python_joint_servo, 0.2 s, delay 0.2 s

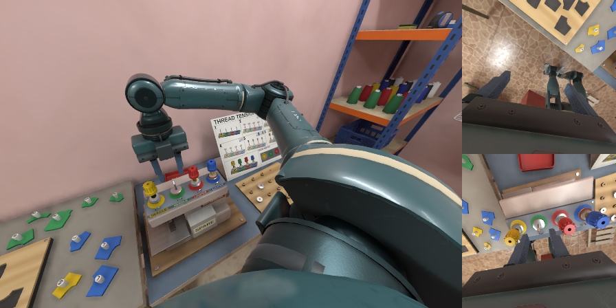R joints 97 51 -83 115 100 -100 85, 401 -200 1046, -1 1 -100, -35 -94 0, 41. L joints -7 114 26 123 120 -92 40, 323 330 1112, 0 0 -100, 0 -100 0, 110. Torso joints 397. Base. Head -51 37. Camera 84 -67 1339, 50 -62 -60, -78 -63 0
right.servo_j([1.694, 0.897, -1.443, 2.002, 1.744, -1.739, 1.482])
right.gripper.move(0.041)
left.servo_j([-0.114, 1.983, 0.450, 2.147, 2.086, -1.600, 0.703])
left.gripper.move(0.110)
torso.move(0.397)
base.move(0.000, 0.000, 0.000)
head.move(-0.890, 0.647)

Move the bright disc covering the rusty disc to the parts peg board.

right.servo_j([1.608, 0.910, -1.481, 2.031, 1.650, -1.661, 1.481])
left.servo_j([-0.114, 1.982, 0.450, 2.147, 2.086, -1.600, 0.702])
head.move(-0.888, 0.647)
